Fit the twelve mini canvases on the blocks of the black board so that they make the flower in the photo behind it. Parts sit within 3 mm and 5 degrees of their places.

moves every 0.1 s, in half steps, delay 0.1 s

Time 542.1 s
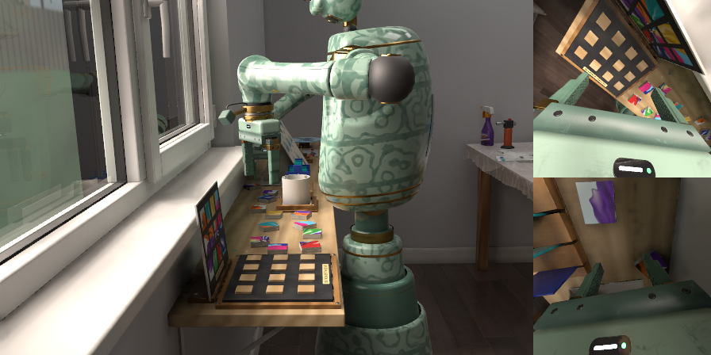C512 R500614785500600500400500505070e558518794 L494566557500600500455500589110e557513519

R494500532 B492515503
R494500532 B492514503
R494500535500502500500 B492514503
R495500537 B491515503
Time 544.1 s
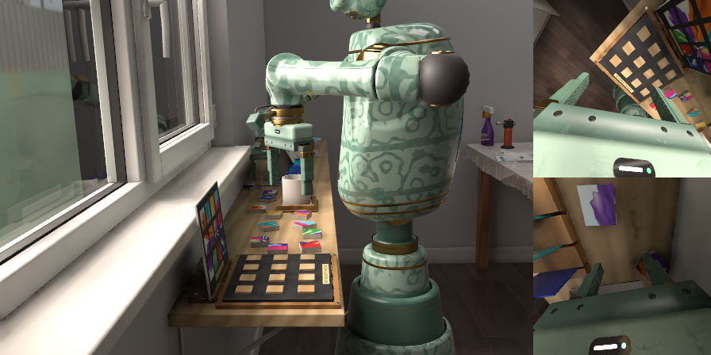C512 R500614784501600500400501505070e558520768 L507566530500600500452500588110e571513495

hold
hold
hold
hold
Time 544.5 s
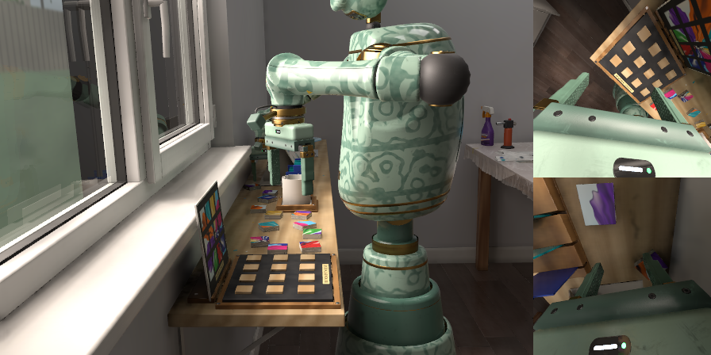C512 R500614785501600500400501505070e558520768 L507566530500600500452500588110e571513495

R505502503500494500517
R509506508503486500500
R512510513504480502500
R512510513506474500500
R508512509508470500500
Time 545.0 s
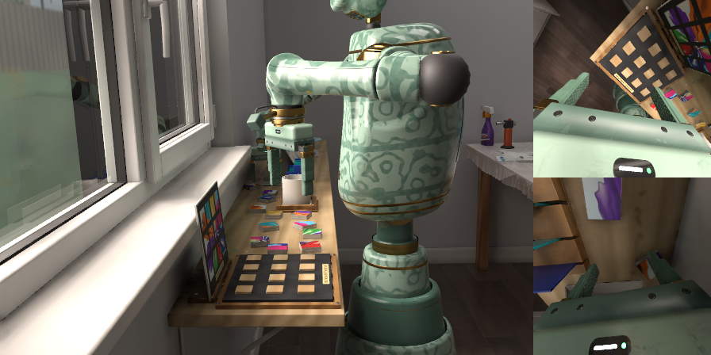C512 R502615787500600502400500494087e559520769 L507566530500600500452500588110e571513495

R501514504510468502500
R492514500511468503500
R485512495511470503500
R479512489511472503500
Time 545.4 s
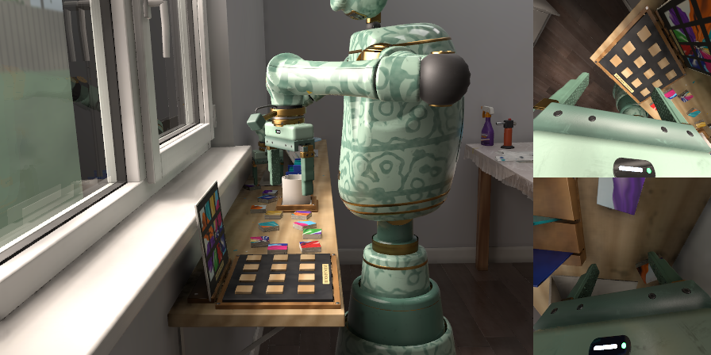C512 R501618787497600509405500470087e558521768 L507566530500600500452500588110e571513495

R478510487510476505500
R481508488508480503500
R484504491505486503500
hold
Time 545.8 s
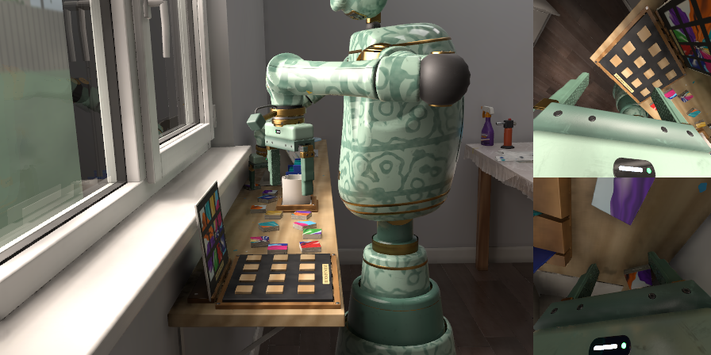C512 R497620785493599515411500454087e556522768 L507566530500600500452500588110e571513495

R499500499
hold
hold
R495500507
R491502516
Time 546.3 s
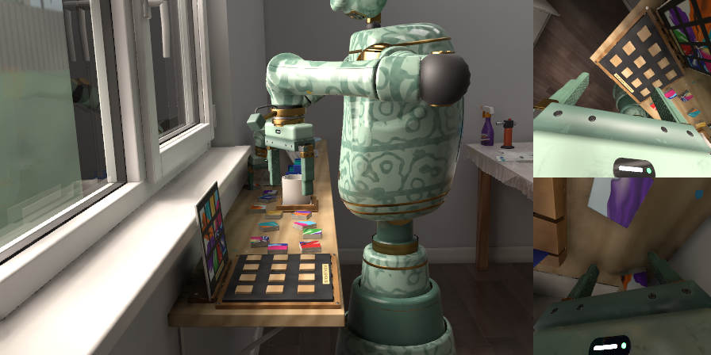C512 R496621784492599515412500453087e556522767 L507566530500600500452500588110e571513495

R487502525
R486502526
R486502523
R489500521
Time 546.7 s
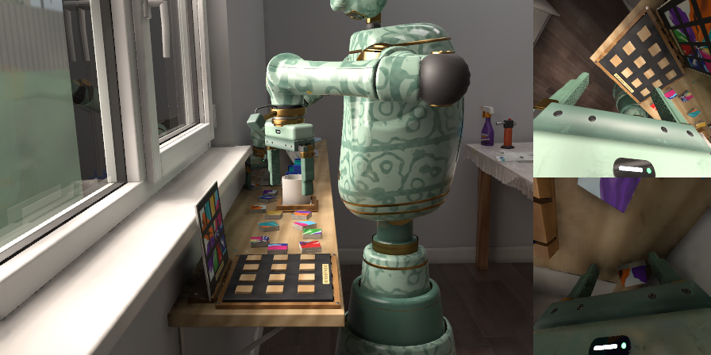C512 R493621790492599515412500453087e552524766 L507566530500600500452500588110e571513495

R492500515
R495500510500500500460
R498500504500498500460
R500500503500500500460
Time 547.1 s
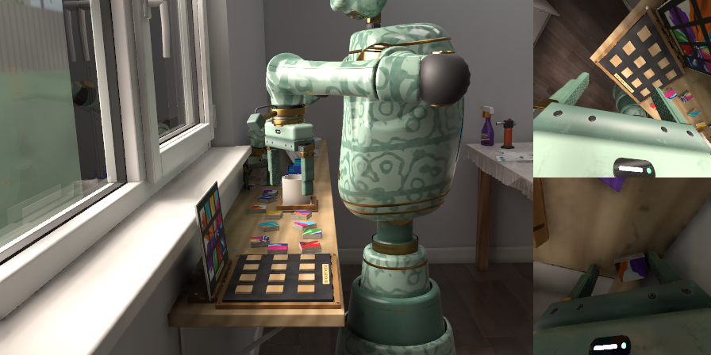C512 R491621792492599515412500453070e551525765 L507566530500600500452500588110e571513495

R500500503500500500489
hold
hold
hold
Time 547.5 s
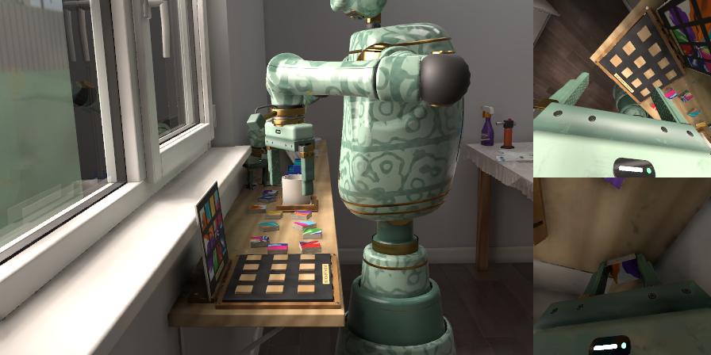C512 R491621793492599515412500453050e551525765 L507566530500600500452500588110e571513495

R500498500500500500490
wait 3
R504496496
R509492492
R520488493
R530488495
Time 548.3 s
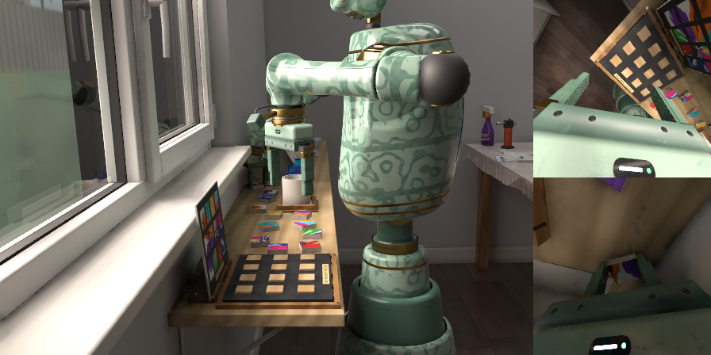C512 R492620792492599515412500453050e553523766 L507566530500600500452500588110e571513495

R534490496500500500500
R534488496
R530478489
R528466478
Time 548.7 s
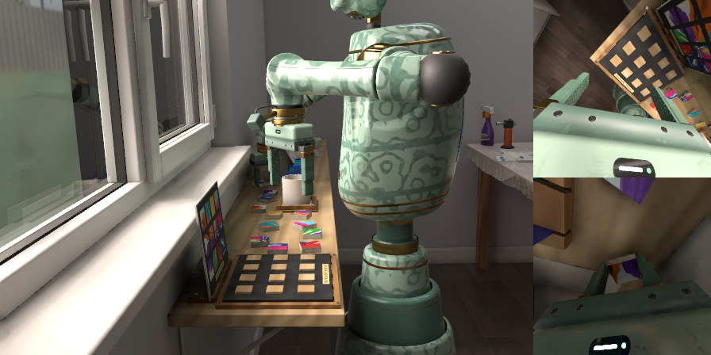C512 R499618791492599515412500453050e561520769 L507566530500600500452500588110e571513495

R529442463
R530424449501500499500
R532412431
R533408417500502500500
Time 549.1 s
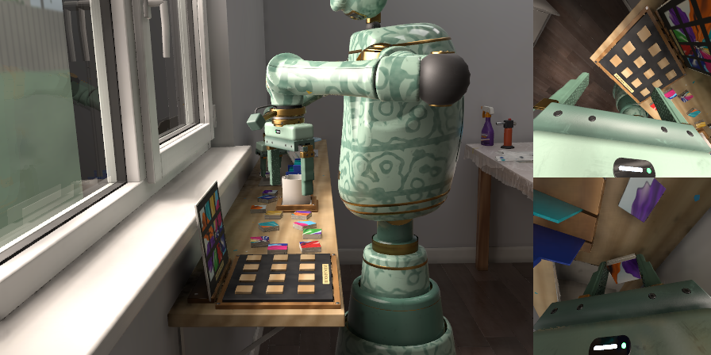C512 R506605781492598516412500452050e575515771 L507566530500600500452500588110e571513495

R532412407500506500500
R531426403499512499500
R528450402499528499500
R524474401499546499500
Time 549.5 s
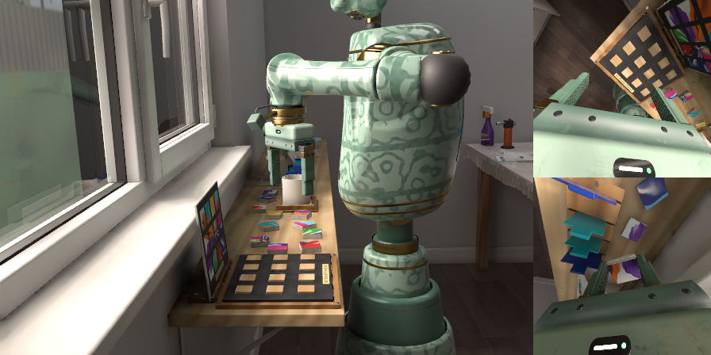C512 R512587761492598516409500459050e582512771 L507566530500600500452500588110e571513495

R520490399499564499500
R514498399497578500500
R512502396497584500500e415500495
R507502394499586499500e406502490
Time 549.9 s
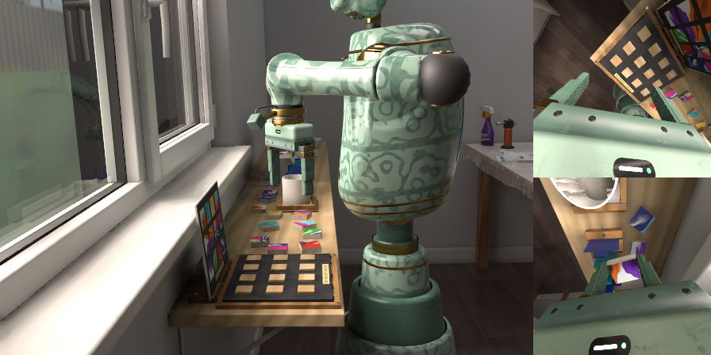C512 R516585740501598517400500508050e569513771 L507566530500600500452500588110e571513495

R499498397500586500500e402508483
R495500395497588500500e408518478
R489500395497590500500e410522471
R485502396497588500500e414528464
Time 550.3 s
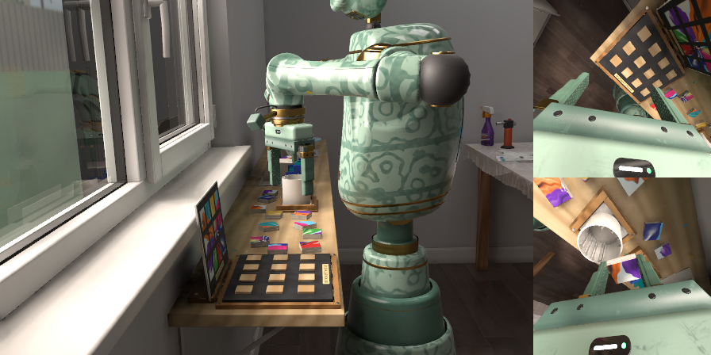C512 R516585717512598513426500567050e549516766 L507566530500600500452500588110e571513495

R478500397499586501500e420534459
R472500396499588501500e426536456
R467500400499588501500
R460500401499588501500
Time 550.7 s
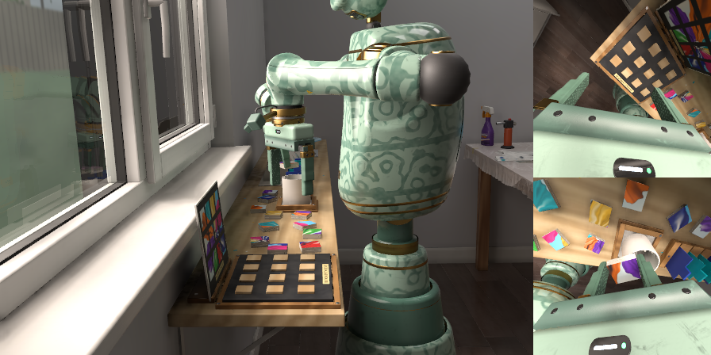C512 R511585695517598504481500598050e532524756 L507566530500600500452500588110e571513495

R457498404497588500500
R454498410497586500500
R458500423499578501500
R461500438499566501500
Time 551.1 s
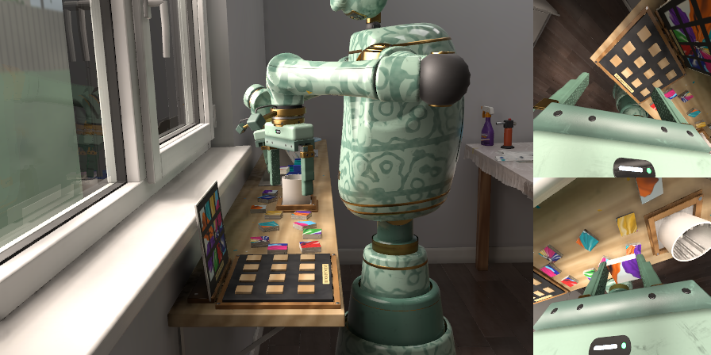C512 R502585676516598493543499590050e522533744 L507566530500600500452500588110e571513495

R473500460499546501500
R483500475499528501500
R492500488499514501500
hold
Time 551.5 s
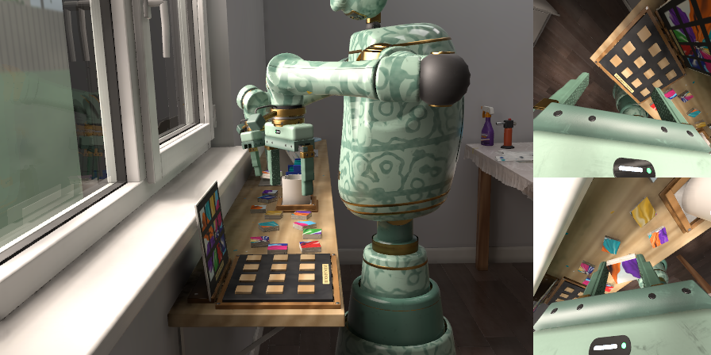C512 R497585668513598488568500573050e520536739 L507566530500600500452500588110e571513495

hold
hold
B500501500
B499504500
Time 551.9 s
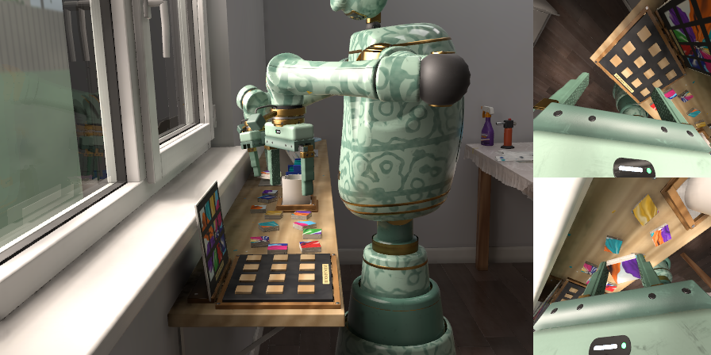C512 R497585667513598488568500573050e520536739 L507566530500600500452500588110e571513495

B497509500
B495514500
B493518500
B492523500
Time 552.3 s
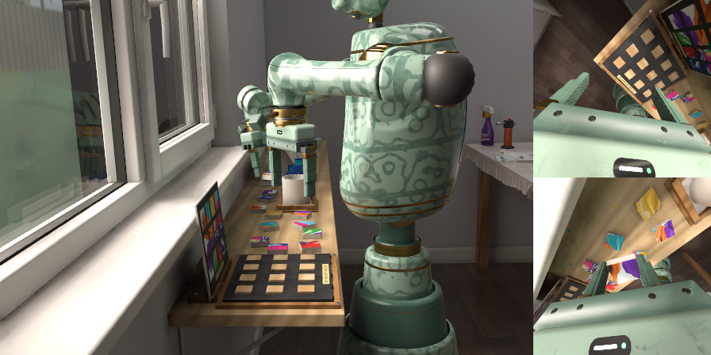C512 R498585662513598488568500573050e521536734 L509566524500600500452500588110e572513489

B491527500
B490530500
B488533500
B487537501
